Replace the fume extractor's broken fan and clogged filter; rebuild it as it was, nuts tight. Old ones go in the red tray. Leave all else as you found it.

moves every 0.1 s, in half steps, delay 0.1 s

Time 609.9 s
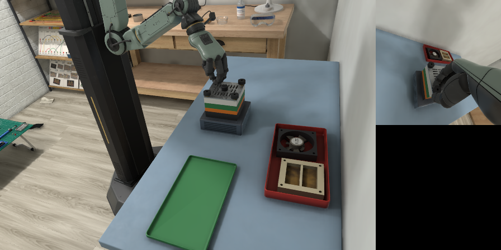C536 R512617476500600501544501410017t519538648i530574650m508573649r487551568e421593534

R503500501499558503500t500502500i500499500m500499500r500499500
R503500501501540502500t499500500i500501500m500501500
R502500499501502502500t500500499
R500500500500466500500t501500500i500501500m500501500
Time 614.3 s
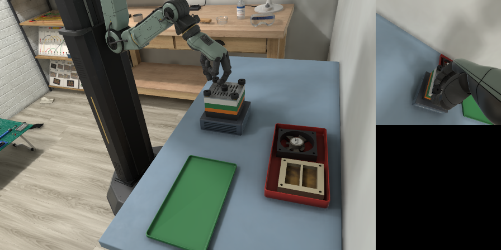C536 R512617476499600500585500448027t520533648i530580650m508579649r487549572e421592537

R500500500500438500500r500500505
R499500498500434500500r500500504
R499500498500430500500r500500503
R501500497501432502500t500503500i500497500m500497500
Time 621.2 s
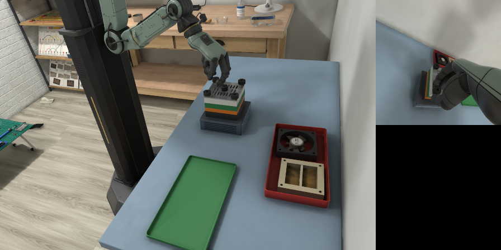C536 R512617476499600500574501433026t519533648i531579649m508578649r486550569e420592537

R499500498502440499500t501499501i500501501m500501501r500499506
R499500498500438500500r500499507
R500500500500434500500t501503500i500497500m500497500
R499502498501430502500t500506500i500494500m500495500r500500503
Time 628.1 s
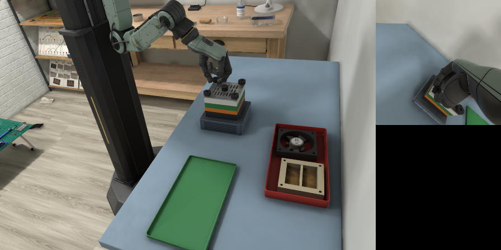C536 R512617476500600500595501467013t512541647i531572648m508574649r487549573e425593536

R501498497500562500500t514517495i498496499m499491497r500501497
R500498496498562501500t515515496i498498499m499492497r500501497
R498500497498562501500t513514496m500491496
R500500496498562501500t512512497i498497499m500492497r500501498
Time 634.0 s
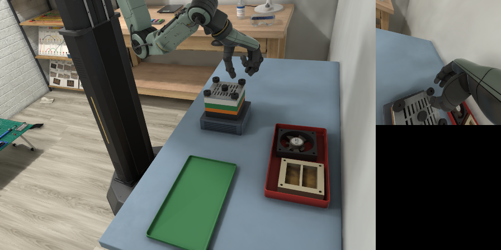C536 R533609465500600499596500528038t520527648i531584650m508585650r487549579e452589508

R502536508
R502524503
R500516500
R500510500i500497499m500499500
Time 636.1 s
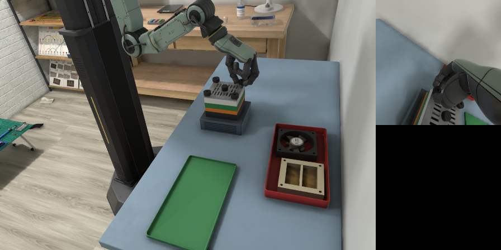C536 R534617467500600501586500450014t515539647i531571649m508574650r487550570e440593523

R499500498500566500500t511516495i498494498m500490496r500501498
R499500498500568500500t512513496i498496498m500491496r500502499
R499500498501572502500t513511497i498496499
R500500500501568502500t514511497
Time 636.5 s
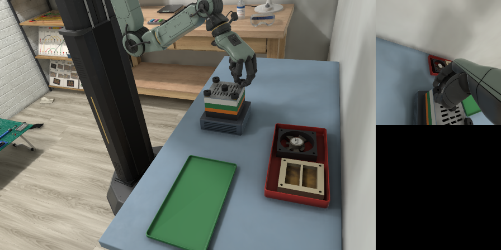C536 R534617467501600500552500414015t513539647i531572649m508575650r487551567e442593524

R504500502498556501500t514513497i498493498
R504500502499536503500t514514496i498492497m499495498
R503500501501516502500t508515496
R500500500t508516495m500492497
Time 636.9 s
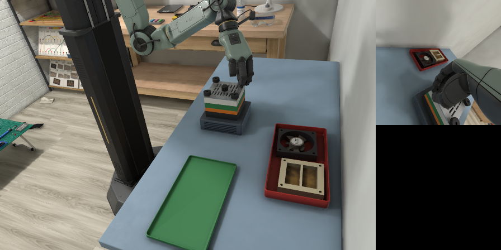C536 R534617467501600500514499401015t519539648i531573649m508573649r487552568e449592523

Rt508517495i498492498
Rt508518494i498492497
R500500500500510500500m500491496
R500500500500524500500t508517495m499491497
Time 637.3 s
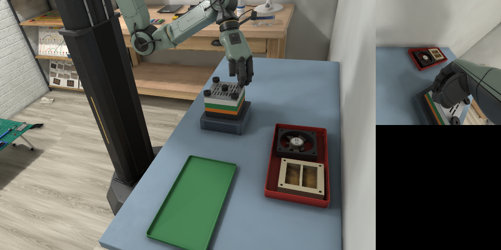C536 R534617467501600500513500401015t519539648i531572649m508573649r487552568e450592523

R500500500500534500500
R500500500501536502500
R500500500501526502500t511518494m500490496
R498500501500512500500
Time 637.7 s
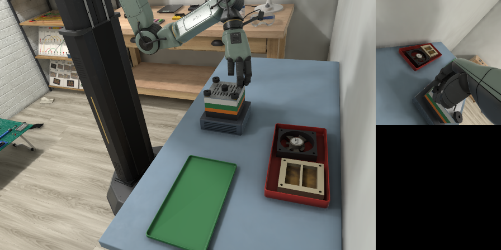C536 R534617467501600500491500400015t516539648i532572649m507574650r487552568e455591522

Rt513517495
hold
R500500500t513516495m499491496
Rt506508498i499496499m500496498
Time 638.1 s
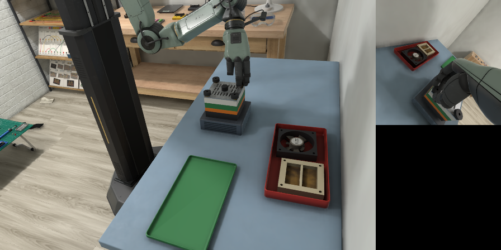C536 R534617467501600500487500401015t517538648i531573649m508573649r487552568e456591521

R502498499t499500500i500499500m500501500
Rt499500500i500501500
R503496501t500499500m500501500
R501496502i500501500m500501500
R500496500t501499500i500501500m500502500
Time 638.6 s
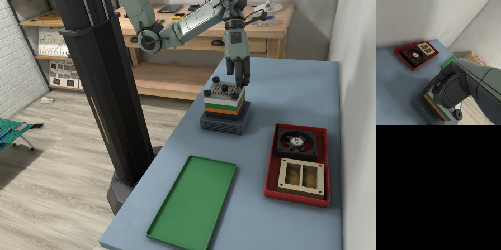C536 R534616467501600500486500401019t515537648i532575649m508575650r487552568e457590521

R500488500t501495500i500505500m500506500r500499501
R500476500t502495500i500506500r500498505
R497464502500496500500t503497500i499504500m500503500r500499506
R495456503501488502500t502495501i499505501m500503500r500499506
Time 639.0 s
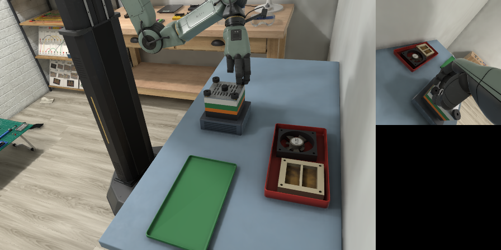C536 R534614467501600500486500401028t516533648i532579649m508581650r487551569e458590521

R490454506501476502500t502493501i499507501m500506500r500499506
R484456509500462500500t501490500i500510500m500509500r500498505
R479456512500454500500t501489500i500511500m500511500r500499504
R476456514500450500500t500489500i500511500m500511500
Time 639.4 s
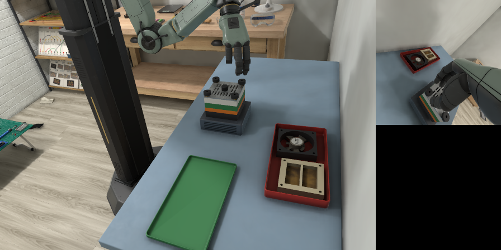C536 R532604469500600500505500400043t519525649i531587650m508587650r487549578e456591521

R477458513500450500500t500489500i500511500m500511500
R479458512500452500500t500489500i500510500m500510500
R484466509500460500500t500489500i500510500m500510500
R490476506500472500500t500489500i500510500m500510500
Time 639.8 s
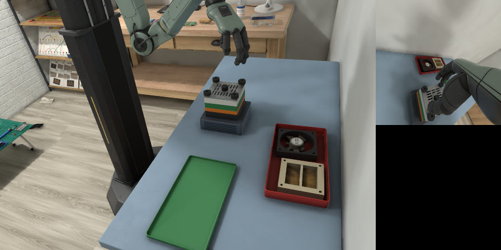C536 R527594471500600500541500409072t519511649i531602650m508602650r487549580e449592522

R493488504502486499500t500489500i500511500m500511500
hold
R500500500
hold
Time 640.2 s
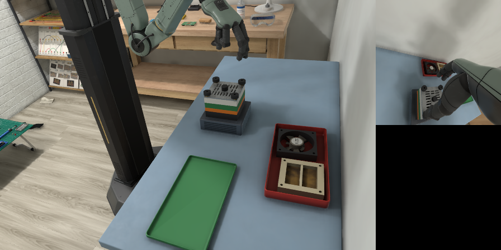C536 R525591472501600500553500415099t519497649i531615650m508615650r487549580e448592522

hold
hold
hold
hold
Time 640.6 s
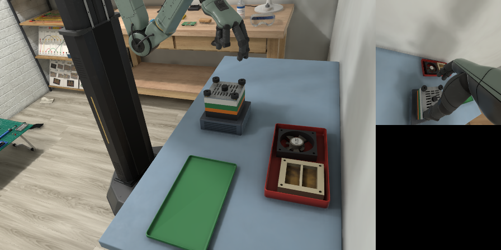C536 R525591472501600500553500415100t519496649i531616650m508616650r487549580e448592522

hold
hold
hold
hold
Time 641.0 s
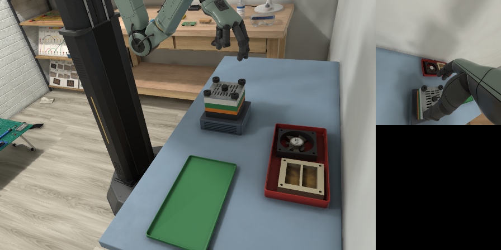C536 R525591472501600500553500415100t519496649i531616650m508616650r487549580e448592522

done
